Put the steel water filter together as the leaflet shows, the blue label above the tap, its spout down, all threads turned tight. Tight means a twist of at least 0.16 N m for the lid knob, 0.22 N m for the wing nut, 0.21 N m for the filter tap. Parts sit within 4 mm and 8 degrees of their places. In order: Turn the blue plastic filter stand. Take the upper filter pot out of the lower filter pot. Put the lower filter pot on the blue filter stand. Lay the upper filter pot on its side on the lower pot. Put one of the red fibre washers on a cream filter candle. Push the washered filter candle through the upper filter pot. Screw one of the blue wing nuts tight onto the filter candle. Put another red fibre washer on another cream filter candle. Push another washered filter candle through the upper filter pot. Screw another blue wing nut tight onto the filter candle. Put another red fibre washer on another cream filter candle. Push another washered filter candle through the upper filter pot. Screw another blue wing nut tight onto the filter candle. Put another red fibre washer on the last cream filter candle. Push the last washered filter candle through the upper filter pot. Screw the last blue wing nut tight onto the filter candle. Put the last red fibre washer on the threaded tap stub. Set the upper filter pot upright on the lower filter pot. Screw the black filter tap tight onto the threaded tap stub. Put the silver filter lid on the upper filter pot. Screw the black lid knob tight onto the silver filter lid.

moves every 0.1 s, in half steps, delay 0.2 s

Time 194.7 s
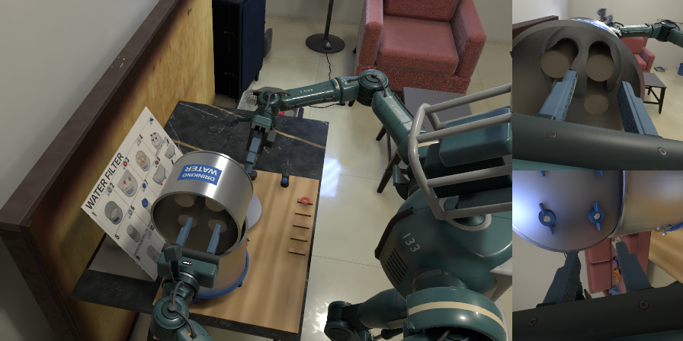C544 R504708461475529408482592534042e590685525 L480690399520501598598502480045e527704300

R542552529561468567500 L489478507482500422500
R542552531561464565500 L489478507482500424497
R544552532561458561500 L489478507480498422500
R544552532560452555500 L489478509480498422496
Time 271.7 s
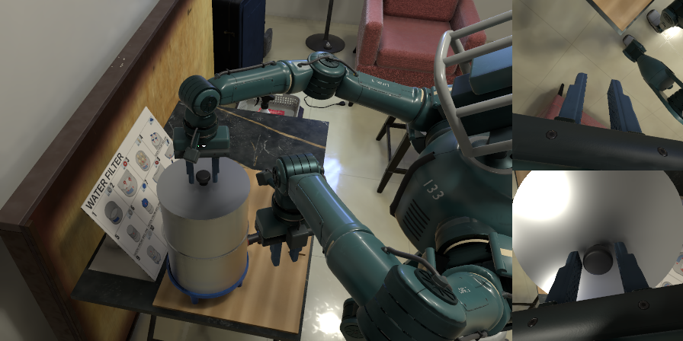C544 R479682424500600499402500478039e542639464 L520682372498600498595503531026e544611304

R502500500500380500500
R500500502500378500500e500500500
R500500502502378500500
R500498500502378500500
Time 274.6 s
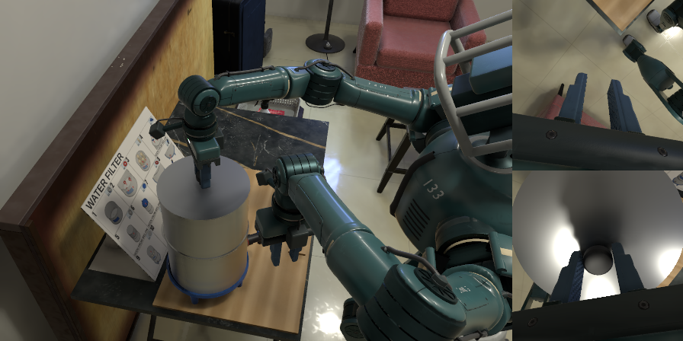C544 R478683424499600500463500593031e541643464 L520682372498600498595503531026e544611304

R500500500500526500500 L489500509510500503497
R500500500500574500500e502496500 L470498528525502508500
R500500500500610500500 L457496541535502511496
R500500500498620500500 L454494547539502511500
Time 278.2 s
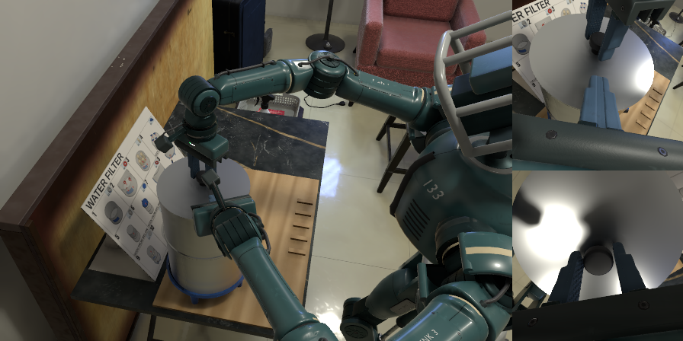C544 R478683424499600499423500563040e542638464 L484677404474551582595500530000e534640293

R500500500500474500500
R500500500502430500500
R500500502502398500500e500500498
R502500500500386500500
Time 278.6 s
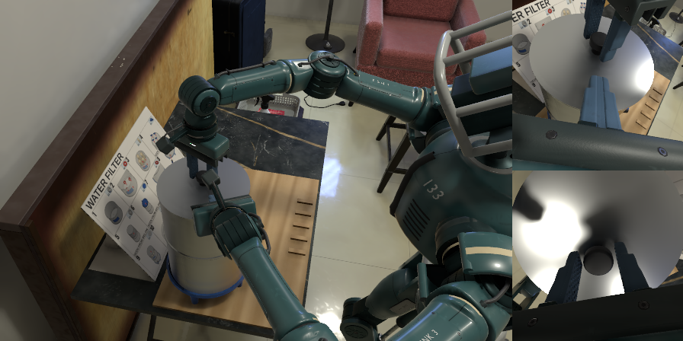C544 R478683424499600499415500552039e542638464 L484677404474551582595500530000e534640293

R502500500500386500500
R502500500502386500500
R500500500502384500500e500502498
R500500500500384500500
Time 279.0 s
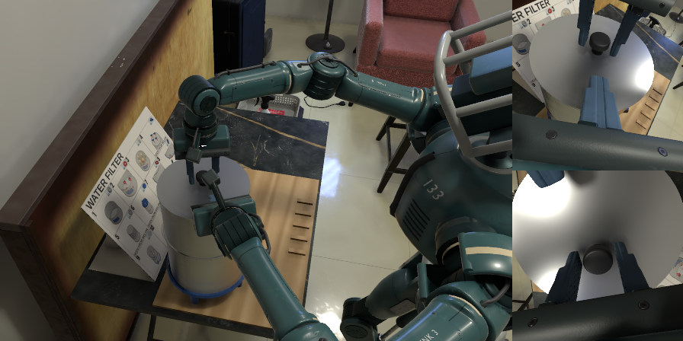C544 R479683424500600499404500473039e542639464 L484677404474551582595500530000e534640293

R500500500500386500500 L498506500502500500500
R502502502502384500500 L496518500
R500500502502384500500e500498498 L494526500
R500500500500384500500 L496526500
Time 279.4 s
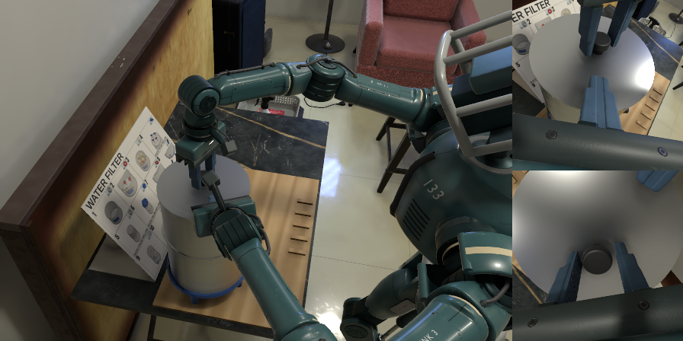C544 R479683424500600499456500410039e541640464 L484677404474550583595500530000e534641293

R500500500500386500500 L498522502
R500500502502386500500 L498518502
R500500502502384500500e500500498 L498512500
R500500500502384500500 L500512498
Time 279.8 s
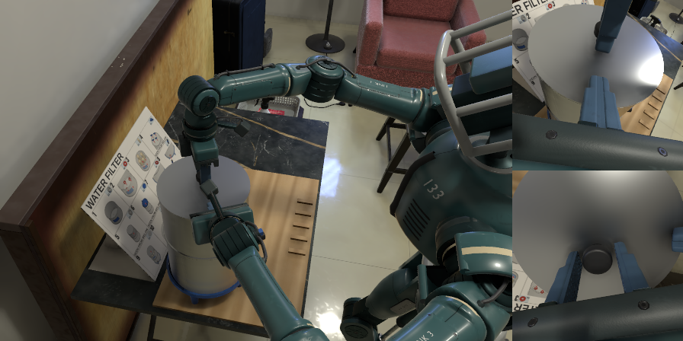C544 R479683424500600500538500407039e541641464 L483683404474550583596500530000e533643294

R498500500500386500500 L500512498
R498500500500384500500 L502516500500500500500e498500504
R498502502500410500500 L500518500e498494506
R498502502502456500500 L502520500e498498504
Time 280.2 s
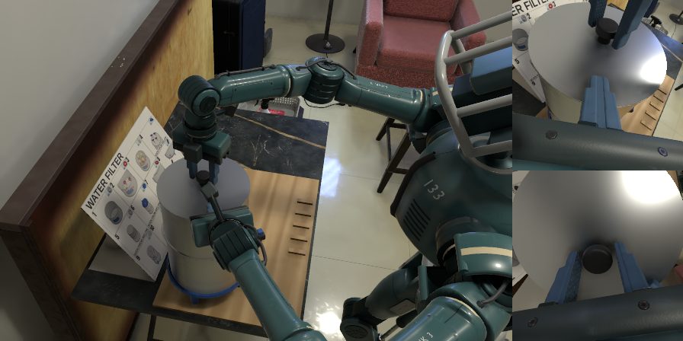C544 R479683425500600500594500467039e541641463 L483684404474549583595501530000e533644293

hold
hold
R498500500500500500500
R498500500500500500461
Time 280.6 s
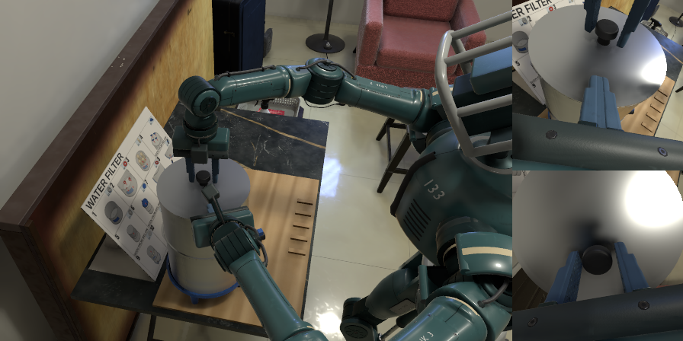C544 R479683425500600501600500497039e541642463 L483684404473547584595501530000e533644293

hold
hold
hold
R498500500498526500500
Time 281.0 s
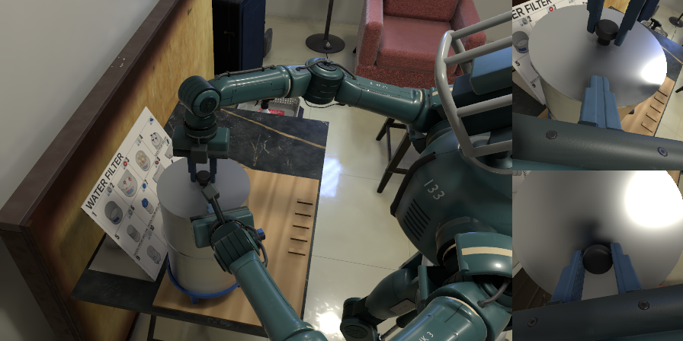C544 R479683425500600501600500497030e541642463 L483684404473547584595501530000e533644293

R500500500498574500500e500496502
R500500500498608500500
R500500500500618500500e502492500
R500500500498622500500
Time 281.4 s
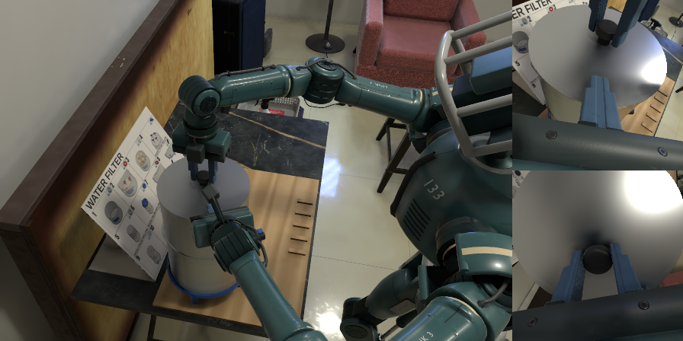C544 R479683425500600501593500463030e541642464 L483683404473547584595501530000e533644293

R500500498498622500500
R498500498498622498500e502494496
R498502498498622498500
R498502498498620500500
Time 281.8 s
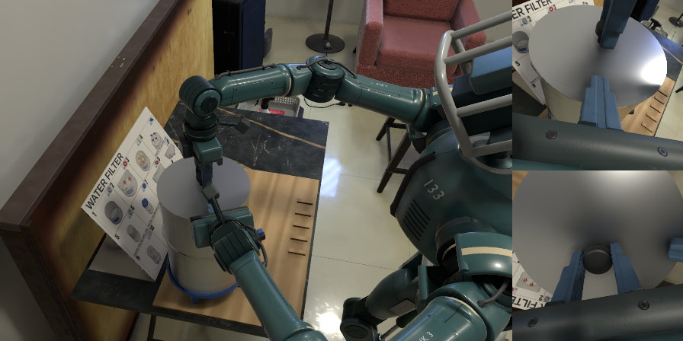C544 R479683425500600501531501405030e541641464 L483684404473547584595501530000e533644293

R498502498498620500500
R498502498496622500500e502494504
R498502498496622502500
R498502500498610502500
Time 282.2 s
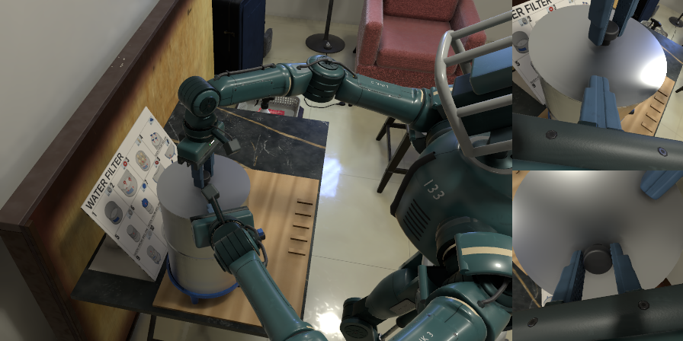C544 R479683424501600501446501416030e541640463 L483684404473547584595501530000e533644293

R498500500498592500500
R496500500498580500500
R494500502500576500500e502494498
R496500500500574500500
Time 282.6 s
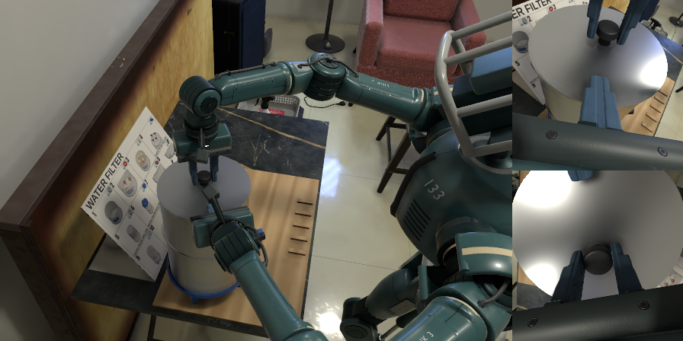C544 R479683424500600499403500474031e542639464 L483684404473547584595501530000e533644293

R494500498498574500500
R494502498498558502500
R494502502500530502500
R496502502
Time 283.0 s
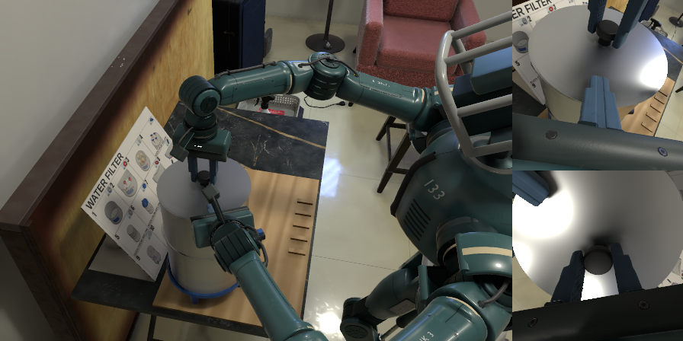C544 R479683424500600499403500525031e542639464 L483683404473547584595501530000e533644293

R496502502500504500500
hold
R496502502500502500516
hold
hold
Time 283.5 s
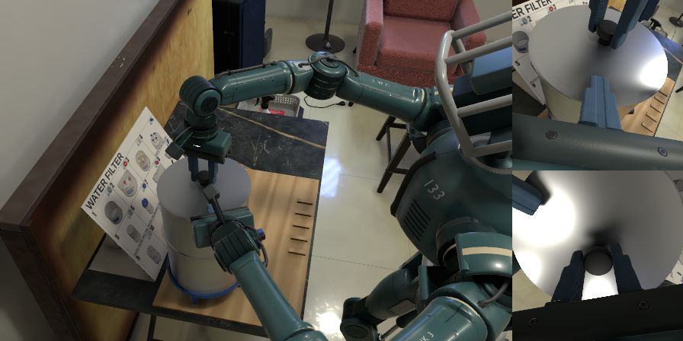C544 R479683424499600499405500532030e542639464 L483683404473547584595501530000e533644293

hold
R498488500 L502506498494500496510
R498464500 L502484496494500496506
R511450513e509468507 L514468481496502498515
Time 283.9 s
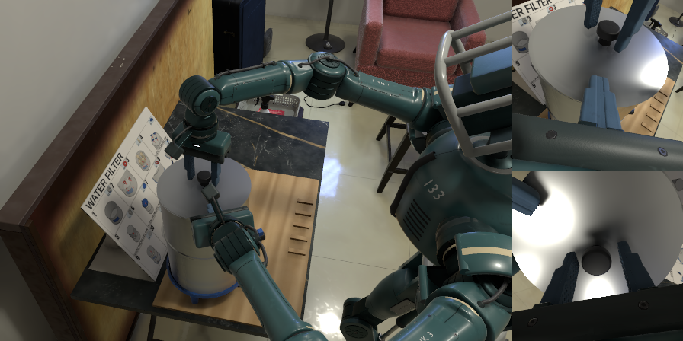C544 R479683424499600499405499533046e542639464 L483683404473547584595501530000e533644293

R531454535 L532466454
R551472560500500500503 L545478433500500500524
R566492579 L550488426
R573506592500500500503 L550494424500500500521
